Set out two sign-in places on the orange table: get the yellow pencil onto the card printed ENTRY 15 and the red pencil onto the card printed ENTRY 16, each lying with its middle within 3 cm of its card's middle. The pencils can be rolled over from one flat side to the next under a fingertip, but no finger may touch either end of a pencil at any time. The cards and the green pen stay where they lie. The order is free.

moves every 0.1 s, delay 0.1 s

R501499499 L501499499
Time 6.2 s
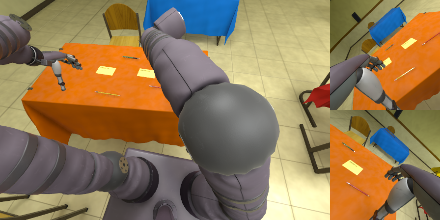C559 R506608383500600500519500598114t515476637i521609641m504609641r487610636l472611618e516534267 L393612364500600500480500402114t515524637i521391641m504391641r487390636l472389618e427529263

Lm500502500
Li498500500m500520499r500512501l500503502
Li496500500m500553482r501549491l498528508
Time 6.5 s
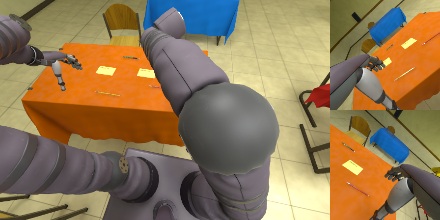C559 R506608383500600500519500598114t515476637i521609641m504609641r487610636l472611618e516534267 L393612364500600500480500402114t515524637i521391641m504392640r487390636l472389618e427529263

Li495500500m502566459r502571464l501567494
Li496500500m503550444r504560438l505576460
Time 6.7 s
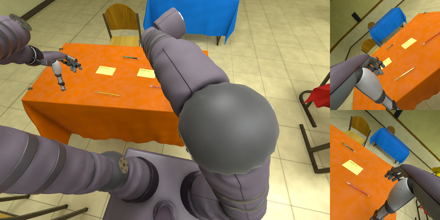C559 R506608383500600500519500598114t515476637i521609641m504609641r487610636l472611618e516534267 L393612364500600500480500402099t515525637i518391641m504430631r488424633l471407625e427529263

Lr503529451l507546439
Lr501506471l504513453
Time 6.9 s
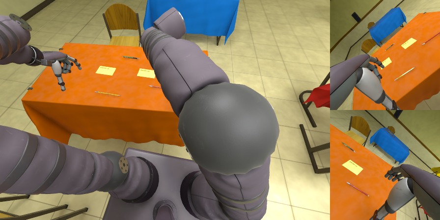C559 R506608383500600500519500598114t515476637i521609641m504609641r487610636l472611618e516534267 L393612364500600500481500402083t515525637i516391641m506463591r490467588l475467597e427529263

Lm500500494r500500490l502498483
Lt500499500i500501500l501499494
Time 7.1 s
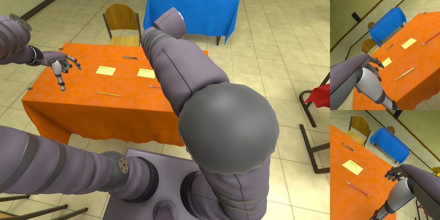C559 R506608383500600500519500598114t515476637i521609641m504609641r487610636l472611618e516534267 L393612364500600500481500402082t515525637i515391641m507465582r491468574l477469566e427529263

R505499497 L505500500t500489502i500512500
R512498494 L512502503t500487502i500512500l500499497
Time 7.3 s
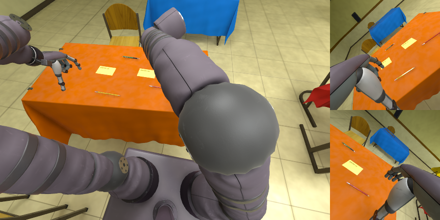C559 R506608383500600500519500598114t515476637i521609641m504609641r487610636l472611618e516534267 L393612364500600500480500402081t515524637i515391641m507465580r491468571l478469564e427529263

R523496490 L523505506t500485502i500512500
R533493485 L533508510i500512500
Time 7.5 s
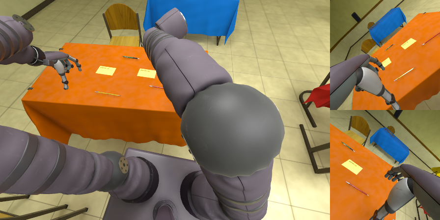C559 R508608382500600500520500598114t515476637i521609641m504609641r487610636l472611618e517534267 L395613364500600500480500402067t515515639i515402641m507465580r491468570l478469562e428529263

R542492481 L544512514i500512499
R547492479 L552516517i500512494
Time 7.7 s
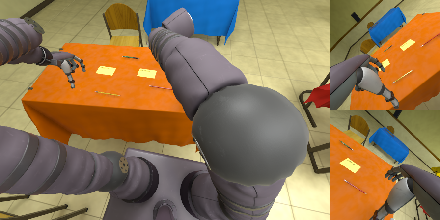C559 R513607380500600500520500598114t515476637i521609641m504609641r487610636l472611618e520532265 L401614366500600500480500402055t515507643i515409641m507465580r491468570l478468563e428529263

R547492480 L558518519t500496498i500512487
R545493481 L560519519t500492496i500512484
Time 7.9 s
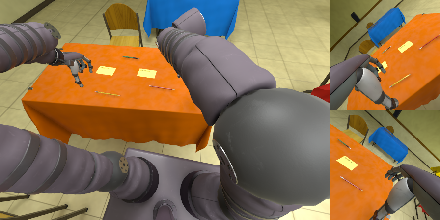C559 R521606377500600500519500598114t515476637i521609641m504609641r487610636l472611618e524530262 L409617369500600499481499402051t515507640i515418637m507465580r491468570l478468563e428529263

R537494484 L560520520t500489491i500511489
R529496487 L560521520t500489486i500509495
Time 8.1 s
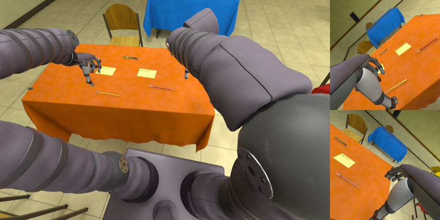C559 R529607375500600500519500598114t515476637i521609641m504609641r487610636l472611618e531531260 L420623373500600499481499402040t515501638i515426625m507465580r491468570l478468563e431531266

R518497491 L560522520t500490486i500503499
R510498495 L559522520501500500500t500488490i500503499
